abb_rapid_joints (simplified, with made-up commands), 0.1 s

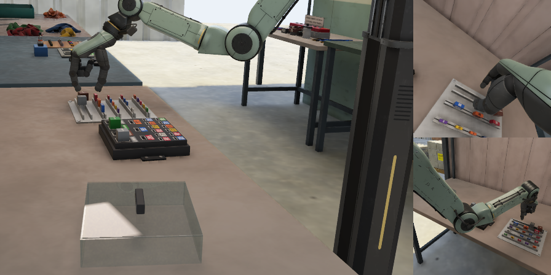R joints 12 26 83 18 -75 -27, 734 -64 939, 2 1 -100, 96 27 2, 22, tips 20 28 148, 20 85 150, 8 53 89, -13 48 80. Torso joints 725. Base. Camera 414 1462 1269, -2 -96 -29, -100 1 6
MoveAbsJ [12.3,26.2,82.5,17.5,-74.6,-27.2], v10, fine, tool0;
g_MoveTo 21.8;
Set_thumb [20.1,27.7,148.4];
Set_index [20.0,84.6,150.4];
Set_middle [7.9,52.5,89.3];
Set_ring [-13.5,48.3,79.6];
Set_torso [725.5];
Set_base [0.0,0.0,0.0];

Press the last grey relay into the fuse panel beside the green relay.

MoveAbsJ [15.5,30.4,75.1,19.4,-72.2,-31.5], v300, fine, tool0;
g_MoveTo 21.6;
Set_thumb [19.9,27.8,148.4];
Set_index [19.8,84.8,150.4];
Set_middle [7.8,52.6,89.4];
Set_ring [-13.5,48.3,79.7];
